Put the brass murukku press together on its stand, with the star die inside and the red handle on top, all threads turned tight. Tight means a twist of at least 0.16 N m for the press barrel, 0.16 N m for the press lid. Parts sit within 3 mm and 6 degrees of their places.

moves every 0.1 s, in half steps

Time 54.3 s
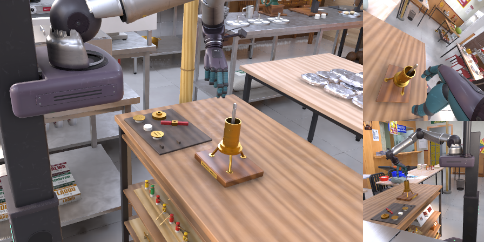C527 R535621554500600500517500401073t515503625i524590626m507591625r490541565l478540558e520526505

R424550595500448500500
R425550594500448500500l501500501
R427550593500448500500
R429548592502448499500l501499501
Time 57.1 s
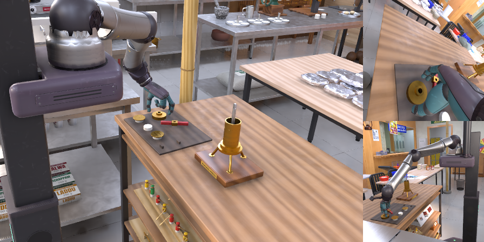C527 R483676622500600500599500489073t515503625i524590626m507591625r490541566l479539560e471571553

R501536497
hold
R501504497
hold
hold
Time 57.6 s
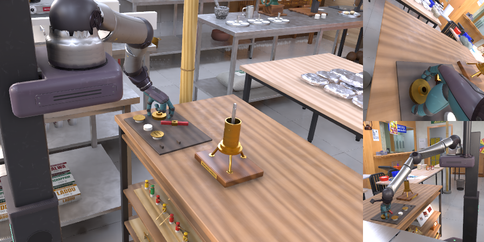C527 R483681622500600500599500489073t515503625i524590626m507591625r490541566l479539560e469576552

hold
Rt500504500i500496500m500495500
hold
Ri500496500m500495500
Rt500503500i500496500m500495500
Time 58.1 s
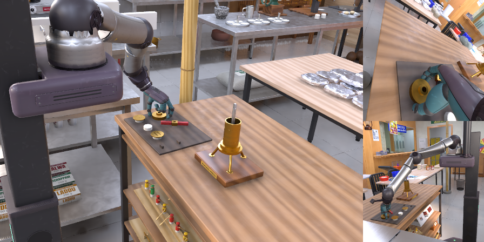C527 R483681622500600500599500489065t515506625i524586626m507586625r490541566l479539560e468576552

Rt500503500i500496500m500495500
Rt500503500i500495500m500495500
Rt500504500i500495500m500495500
Rt500499500i500495500m500499500
Rt500504500i500499500m500498500r500500499
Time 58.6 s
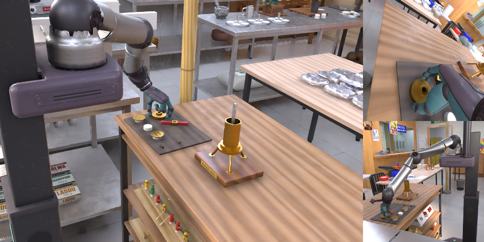C527 R483681622500600500599500489060t515507625i524581626m507582625r490541566l479539560e468576552

Rt500511499i499497499m500496499r500500497l500500498
Rt501519498i499494499m500493498
Ri499493499m500492498r500500497l501500497
Rt501518498i499490499m500489498r500500497l501501497
Ri499489499r500500497
R503486493r500500497l500500498
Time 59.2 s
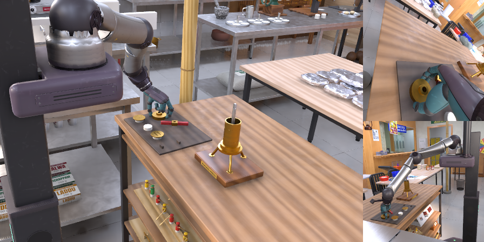C527 R483681622500600500599500489056t515510624i524581625m507581625r490541562l479540556e468576552

R507468486500498500500r500500497l500500498
R523446469500492500500
R539428446500482500500i499491499r500501497l500501498
R555418423500470500500
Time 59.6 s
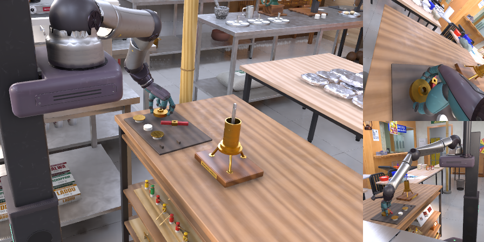C527 R485676620500600500600500491056t515510624i524580625m507581625r490540559l479540554e477567551

R568416406500462500500
R572420398500456500500t501519498r499501498l500501498
R571424396498452501500e609384415
R568426399498450501500
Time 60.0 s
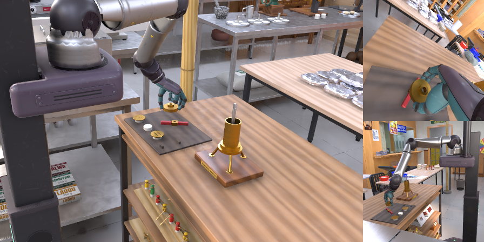C527 R497662604500600501599500515056t515510624i524581625m507581625r490542556l478541551e497546541

R566428400498450501500
R564430404500450500500
R563434406500450500500
R561434410500450500500e548410395
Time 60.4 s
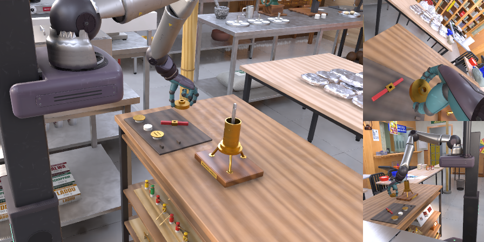C527 R508651589500600501590499543056t515510624i524581625m507581625r490542556l478541551e509529526

R559436411498450501500e540416390
R560436413498450501500e533420386
R560436413500450500500
R560436413500450500500
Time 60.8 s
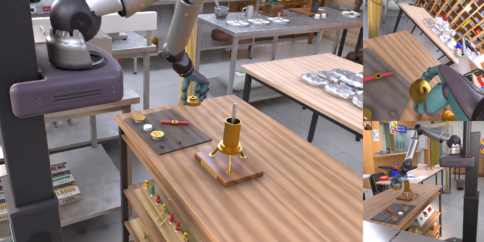C527 R518641575500600500575500566056t515510624i524581625m507581625r490542556l478541551e515516507

R560434413500450500500
R562434412500450500500
R564434411500450500500
R566432407500450500500
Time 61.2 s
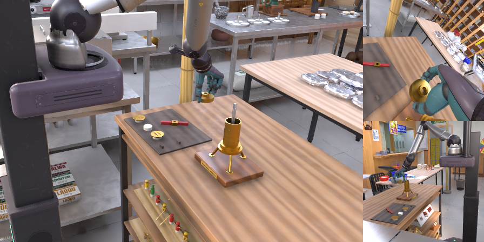C527 R529630562500600500553500585056t515510624i524581625m507581625r490542556l478541551e516505488

R568428403500450500500
R570426399500450500500
R572426398500452500500
R570440402501456502500e483492401
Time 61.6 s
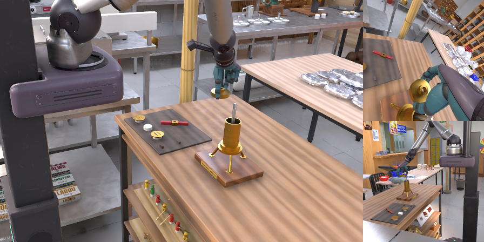C527 R540619546501600500528500596056t515510624i524581625m507581625r490542556l478541551e513499467

R564464408501462502500e494510421
R550496429501472502500e507526445
R528526458500480500500e520540468
R510536482500488500500
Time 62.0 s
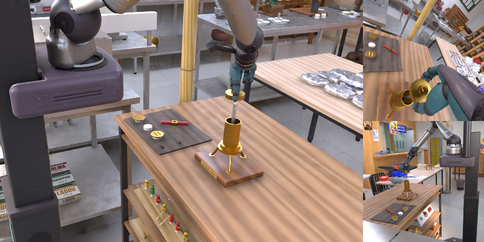C527 R549616534500600501510499600056t515510624i524581625m507581625r490542556l478541551e513502456

R499528496
hold
hold
hold
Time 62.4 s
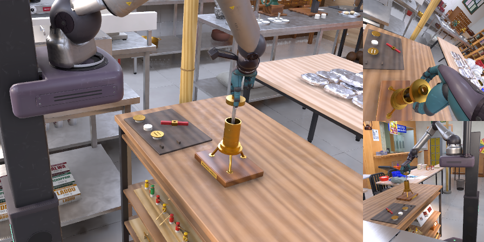C527 R550620533500600500507500600056t515510624i524581625m507581625r490542556l478541551e515505455

hold
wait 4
R499504503
R501512504
R501522504
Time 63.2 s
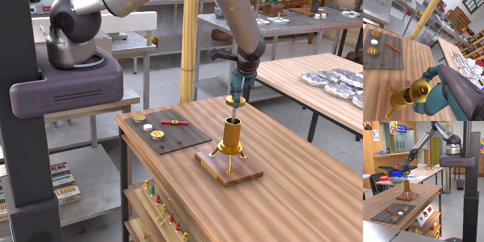C527 R550621534500600500507500600056t515510624i524581625m507581625r490542556l478541551e515506456

R499526503
R497528499
R497526499
R497520499
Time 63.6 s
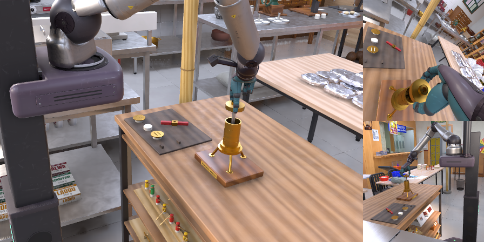C527 R550626534500600500507500600056t515510624i524581625m507581625r490542556l478541551e518509456

hold
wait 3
R496498498
R496502498
R496506498
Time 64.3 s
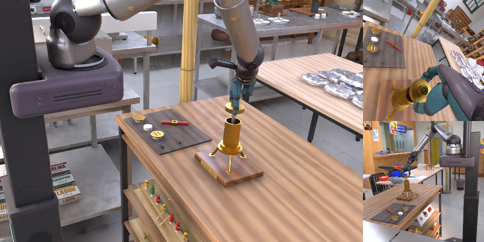C527 R550627534500600500507500600056t515510624i524581625m507581625r490542556l478541551e518511456

R496510498
R497512499
R499512498
R499512498
